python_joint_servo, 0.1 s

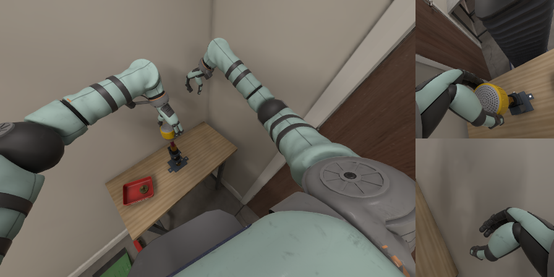R joints 60 40 -20 69 93 -95 11, 628 -241 1080, 0 0 -100, 78 62 0, 30, tips 12 18 105, 18 60 105, 4 60 106. L joints 91 13 -70 55 139 -106 -50, 479 -67 1042, 24 17 -95, 76 58 30, 55, tips 13 -6 105, 17 -74 105, 3 -73 105. Torso joints 321. Base. Camera 93 -36 1445, 55 -29 -78, -44 -90 2
right.servo_j([1.048, 0.701, -0.344, 1.200, 1.616, -1.665, 0.191])
right.gripper.move(0.030)
right.move_thumb(0.012, 0.018, 0.105)
right.move_index(0.018, 0.060, 0.105)
right.move_middle(0.004, 0.060, 0.106)
left.servo_j([1.591, 0.221, -1.229, 0.962, 2.420, -1.848, -0.874])
left.gripper.move(0.055)
left.move_thumb(0.013, -0.006, 0.105)
left.move_index(0.017, -0.074, 0.105)
left.move_middle(0.003, -0.073, 0.105)
torso.move(0.321)
base.move(0.000, 0.000, 0.000)

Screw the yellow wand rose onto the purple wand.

right.servo_j([1.048, 0.701, -0.344, 1.201, 1.616, -1.665, 0.192])
right.move_thumb(0.013, 0.018, 0.105)
right.move_index(0.018, 0.061, 0.106)
left.servo_j([1.617, 0.133, -1.215, 0.842, 2.513, -2.114, -1.229])
left.gripper.move(0.040)
left.move_thumb(0.012, -0.029, 0.102)
left.move_index(0.017, -0.056, 0.103)
left.move_middle(0.004, -0.065, 0.104)
